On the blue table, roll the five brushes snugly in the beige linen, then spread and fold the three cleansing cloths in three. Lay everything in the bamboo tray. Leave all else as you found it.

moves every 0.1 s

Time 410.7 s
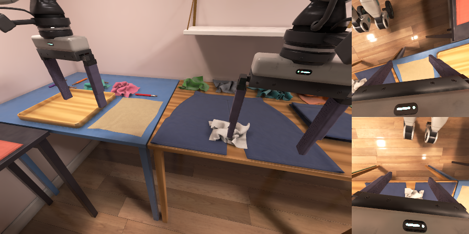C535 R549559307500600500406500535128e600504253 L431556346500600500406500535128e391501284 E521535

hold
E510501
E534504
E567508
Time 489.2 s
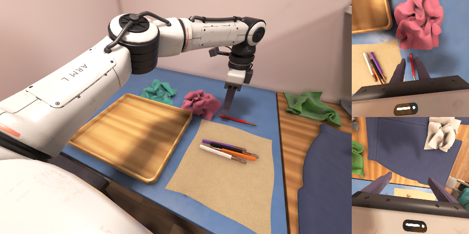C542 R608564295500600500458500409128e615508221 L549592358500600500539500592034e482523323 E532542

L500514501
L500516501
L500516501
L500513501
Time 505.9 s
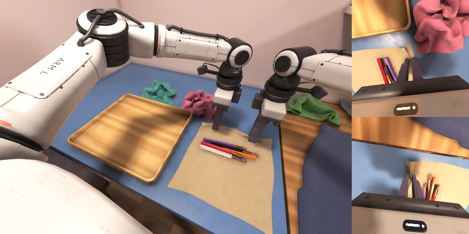C542 R567601331500600500458500409011e587526259 L539601345500600500542500591012e466522329 E532542

hold
R500501500500500500497 L499502500500500500497
hold
hold
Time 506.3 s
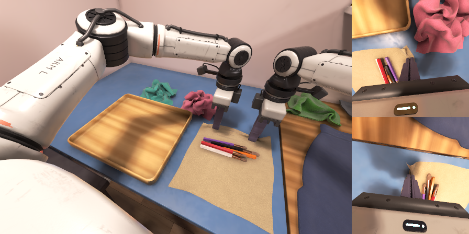C542 R567601331500600500458500409002e588526259 L539601345500600500542500591003e466521329 E532542

hold
R501501500500500500497 L500502500500500500497
hold
hold
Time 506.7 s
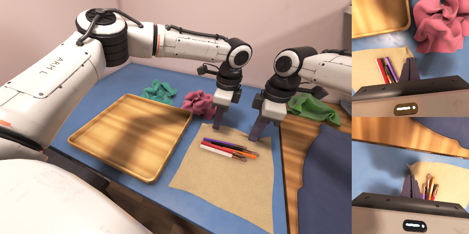C542 R567601331500600500458500409002e588526259 L539601345501600500542499591002e466521329 E532542

R500501500500500500505 L499502500499500501505
hold
hold
hold
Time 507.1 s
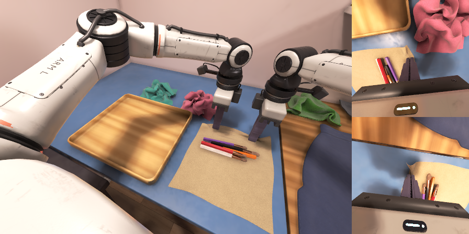C542 R567601331500600501458500409002e588526258 L539601345500600500542500591002e466522329 E532542

hold
hold
R500499500 L499500499501500500500
R500496500501500499500 L499497498502500499500
R500492499503500498500 L498493498503500498500
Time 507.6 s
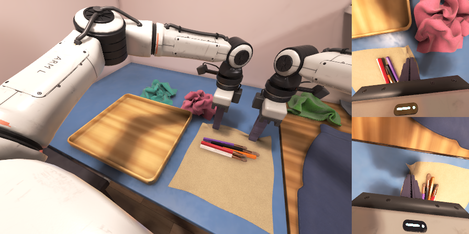C542 R567600330501600502458502409002e588525258 L538600344501600502542498591002e465521329 E532542

R499489498504500498500 L498490497504500498500
R499488497505501498500 L498488496505500498500e492487498
R498488496505500498500 L498488495505500498500e492486497
R497489493505500498500 L497490493505500498500
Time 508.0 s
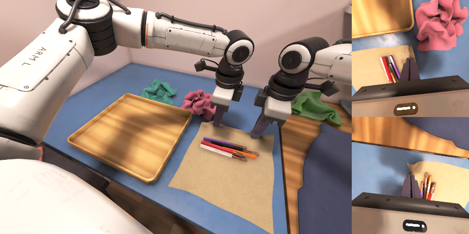C542 R566594329504599509458510410002e592520254 L537594342505599510541489590002e461515328 E532542

R496491492506500497500 L495492492506500498500
R496493491506500497500 L495492491506500497500
R495493490506500497500e509486487 L495493490506500497500
R495494489507500497500e508485487 L495494489507500497500
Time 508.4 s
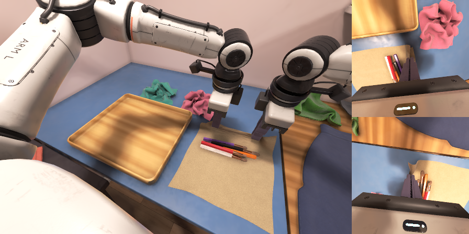C542 R564591325509598520459522411002e597515249 L535591338509598519541479589002e456511327 E532542

R496494489507500497500e507486487 L496494490507500497500
R496495489507500497500 L495495490507500497500
R495497490507500497500 L495497489507500497500
R494499489507500497500 L495499489507500497500
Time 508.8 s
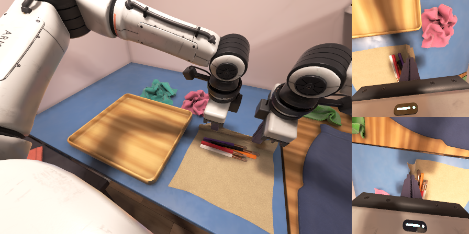C542 R562589320514594531460534415002e600509243 L533589333514594531539466586002e453507326 E532542

R495500489507500496500 L494500489507500497500
R495501489507500496500 L494500489508500496500
R495501489507500496500 L495501489508500496500
R495502489507500496500 L495503489508500497500
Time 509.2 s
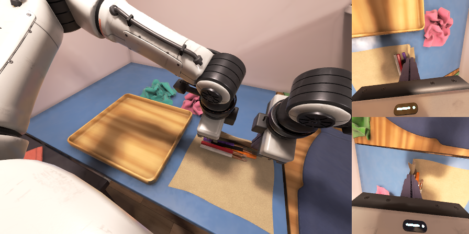C542 R560590315519589541463546419002e600506240 L531590328520589542537454581002e451504325 E532542

R495503489508500497500 L495503489508500497500e506493496
R495504489508500497500 L495504489507500497500e507494496
R495505489507500497500 L495505489507500497500e509497498
R495506490506500497500 L495506490507500497500e511499499
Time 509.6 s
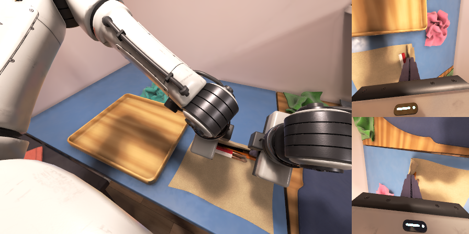C542 R558591310523582552465557425002e600504239 L529591323524582552534443575002e454502323 E532542

R496506490506500497500 L495506490506500497500e512500499
R496506490505500497500 L495507491505500498500e513501499
R496506491504500497500 L496506491504500499500
R497505493 L497505493503500499500
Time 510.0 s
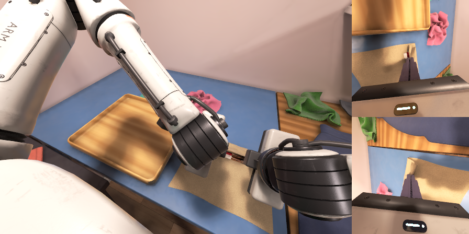C542 R556594306527577558468563430002e598505242 L527594319527577558532437570002e460503323 E532542

R498503496501500499500 L498503495
R499502498501500500500
L499500500500500500500
R500500500 L500500500
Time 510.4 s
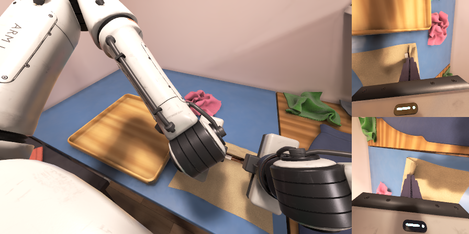C542 R555595305527577558468564430002e598505242 L526595318527577558532436570002e462503323 E532542

hold
hold
R500500499 L499501499
R499501497499500500500 L499502498499500501500
R498503496498500501500 L498503496498500501500
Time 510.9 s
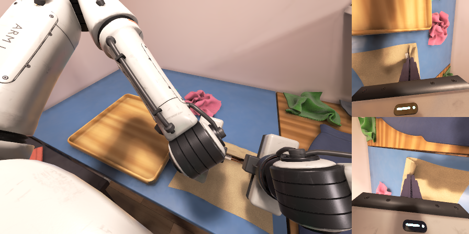C542 R555595305526577558468564430002e598505242 L526595318527577558532436570002e462503323 E532542

R498504496497500501500 L498504495498500501500
R498505496497500501500 L498505496497500501500
R498506497497500501500 L498506497497500501500
R499505498498500501500 L499505498498500501500
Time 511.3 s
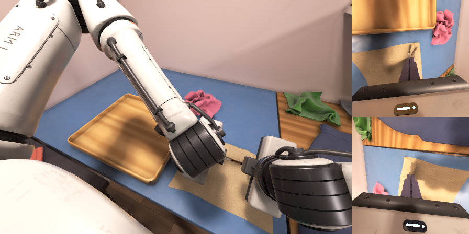C542 R554597303525580554467560427002e598506243 L525597316526580555533440572002e461504323 E532542

R500504499 L499504499498500501500
R500502499499500501500
hold
hold
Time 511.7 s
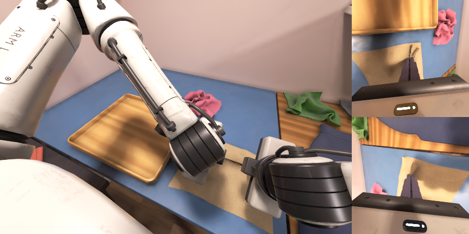C542 R554598303524581553466559426002e599507243 L525598316525581553534441573002e461505324 E532542

hold
hold
R500499499 L500500500499500501500
R500497499499500500500 L499498499498500501500
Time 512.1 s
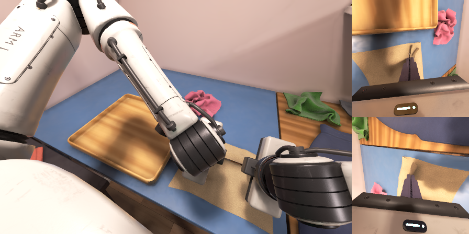C542 R554598302524581553466559426002e599506243 L525598316525581553534441573002e461504324 E532542

R499495498497500501500 L499496498497500501500
R498493496496500502500e499492494 L498495496497500502500
R498494494496500502500 L497495494496500502500
R497496493496500502500 L497496492495500502500
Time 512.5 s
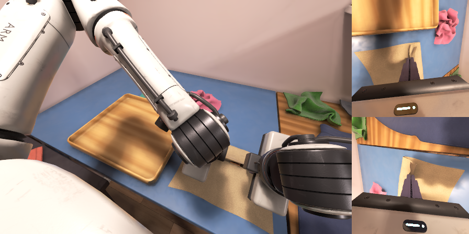C542 R553595301522584549465554423002e599503240 L524596314523584549536446576002e458503323 E532542

R496499491495500502500 L496498492495500502500
R495501490495501502500 L495500491495500502500
R496503491495500502500 L495503490496500503500
R496504492495500502500 L496505492496500503500
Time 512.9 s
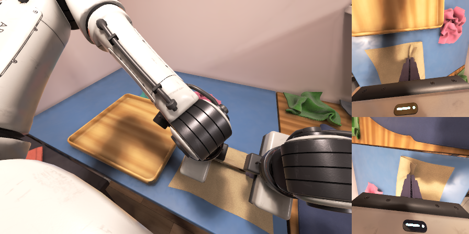C542 R552596297520588543463547420002e600503239 L523596310520588543537453580002e457503323 E532542

R497506494496500502500 L497506494496500502500
R498507496 L498507496497499501500
R499507497498500501500 L499507497
R499505497 L499505498499500501500e502500500
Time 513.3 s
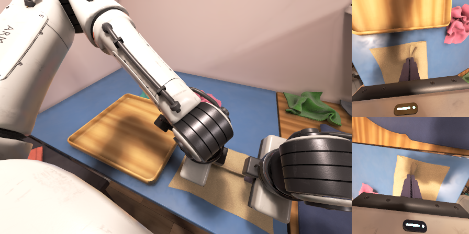C542 R550598294518590539462543418002e600505240 L522598308518590539538457582002e457504324 E532542

R500502499 Le500498499
hold
hold
R501500501 L500501501
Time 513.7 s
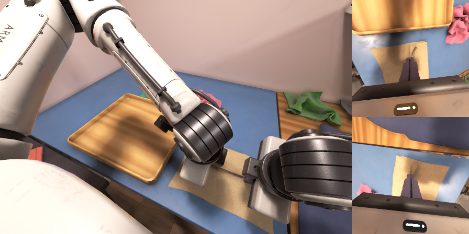C542 R550599294518591538462542418002e600505240 L521599308518591539538458582002e457504324 E532542

R501500502 L501501502
R502501504 L502500504
R502501505 L502500505
R502500505 L502500505
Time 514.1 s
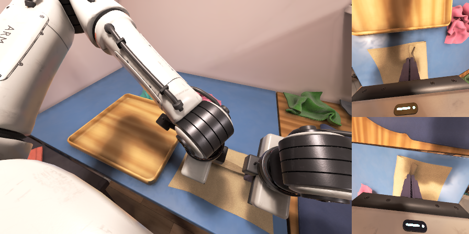C542 R551599296518591538462542418002e600506240 L522599309517591539538458582002e457504324 E532542

R503500505501500499500 L503500506501500499500
R503500506 L503500506
R503500506 L503500506
R503500506 L503500506
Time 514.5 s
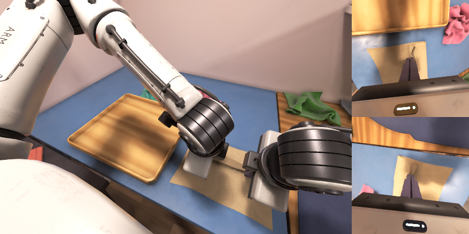C542 R552599299518590539462543418002e600506241 L524599312518590539538457582002e456505325 E532542

R503500506 L502501506
R503500506501500500500 L502501506
R502500505 L502500505
R502500503 L502500504501500500500
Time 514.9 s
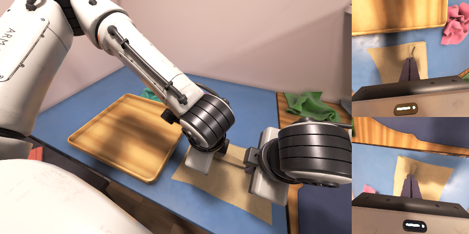C542 R553599301518590540463544418002e601507241 L524599314518590539538457582002e456506325 E532542

R501501502 L501500503
hold
R500500501 L500500501
hold
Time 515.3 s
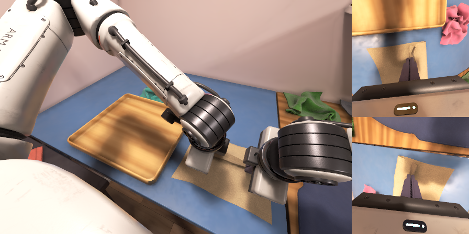C542 R554599302518590540463544418002e601507241 L525599315518590540538456582002e456506325 E532542

hold
R501500500500500500516 L500500500500500500517
hold
hold
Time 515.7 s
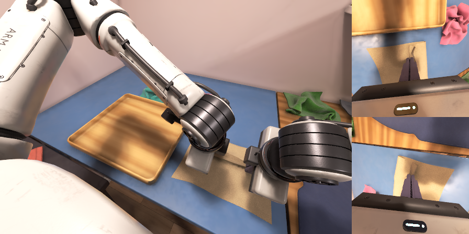C542 R554599302518590540463544418003e601507241 L525599315518590540538456581002e456506325 E532542

hold
hold
hold
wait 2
R499501498 L499502498
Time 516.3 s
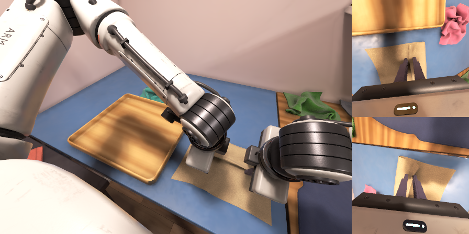C542 R554599302518590540463544418018e601507241 L525598315519590540537456581018e456505325 E532542

R498501496 L498502496
R497499494 L497500494
R496497493499500501504e498494498 L496498492499500501503
R497494494497500501500 L497495493497500501500
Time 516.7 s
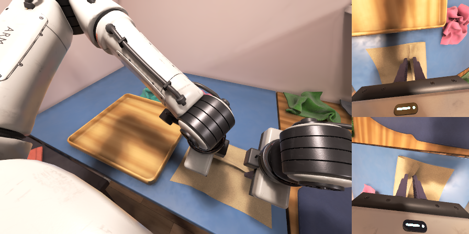C542 R553598299518590539462543418018e601506240 L524598313518590540538456582019e456505324 E532542

R498491495496500502510 L498491495495500502509
R499489498494500503500 L500489498494500503500
R499487501493500504514 L501488500492500503514
R499488505492500505500 L503488502491501502500
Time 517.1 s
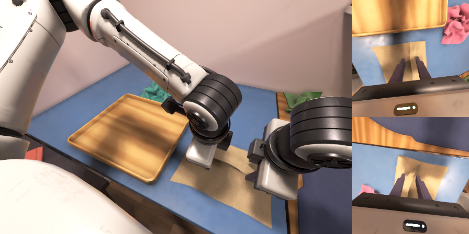C542 R552593298514594532461534415042e601504238 L523594312515594531539466585042e452504325 E532542

R499491507492500506519 L506490504490501502520
R499495510492499507500 L509494506489500502500
R500497513492499508520 L510497509489500501520
R499497515492500508500 L511498510489501501500e499508504
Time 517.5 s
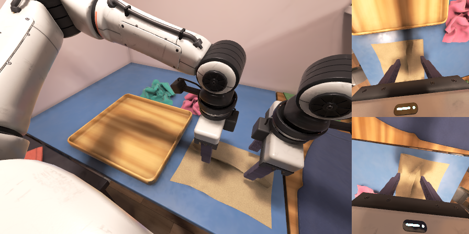C542 R552590303503598519459519411081e603508239 L527590314512598515541481589082e449507326 E532542

R499498515493500508520 L511498509489501501519
R499498514493499507500 L511498508490500500500
R499498513494499506504 L509498507491500500504
R499498510496500505500 L507498506493501500500
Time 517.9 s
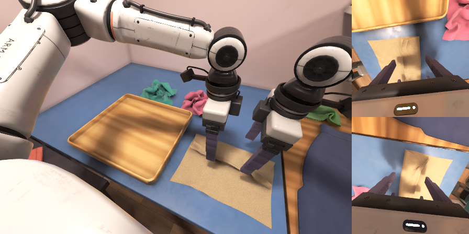C542 R551589309492599508458504409105e601513244 L531589318511599499542496591105e450512328 E532542

R499499506497500504500 L505499504496500500500
R500500503 L503500502498500500500
L501500501
hold
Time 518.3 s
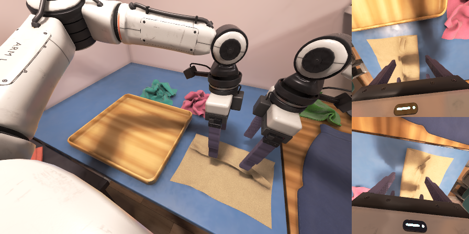C542 R551589311489599505458500409105e601515245 L533589319511599494542500591105e451513329 E532542

hold
R500501501500500500497 L500502500500500500497
R500503501500500500495 L500504500500500500495
R500506500 L500506501
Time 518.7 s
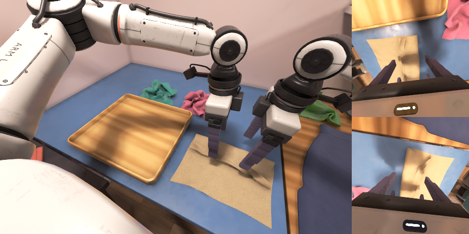C542 R551590311489599505458500409100e601516245 L533590319511599494542500591105e451514329 E532542

R500508500500500500495 L500508501
R500509500 L501509501500500500495
R499510500500500500495 L501509501
R499509500e499501501 L500509501500500500495
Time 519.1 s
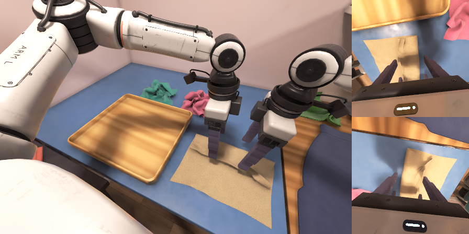C542 R551594311489599505458500409090e601518246 L533594320511599494542500591095e451515329 E532542

R500508500500500500495 L500508500
R500506500 L500507500501500500495
R500507500500500500495 L500506500
R500506501 L500506500500500500495
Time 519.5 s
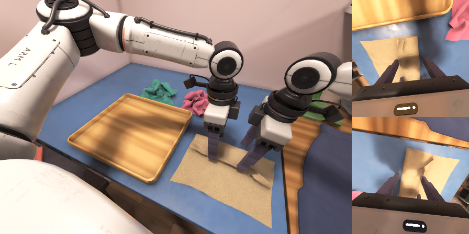C542 R551597311489599505458500409080e601518246 L533597320511599495542500591085e452517330 E532542

R500506500 L500506500e501500500
R500506500 L500506500e501500500
R500505500 L500505500e501501500
R500504500 L500504501
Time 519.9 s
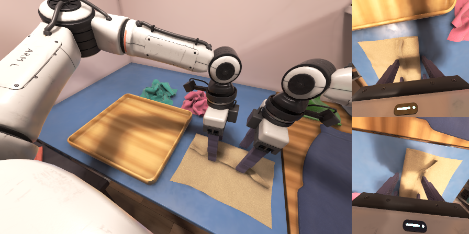C542 R551599311489599505458500409080e601519247 L533599320511599495542500591080e452517330 E532542

R500503500500500500497 L500502501
L500501500
hold
hold
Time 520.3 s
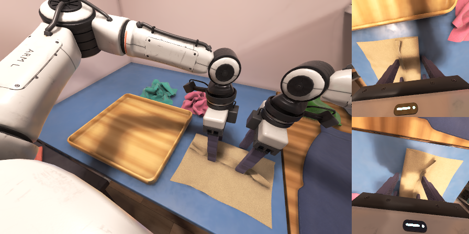C542 R551600311489599505458500409078e601520247 L533600320511599495542500591080e452517330 E532542

hold
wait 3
R500500500500500500497 L500500500500500500497
hold
hold
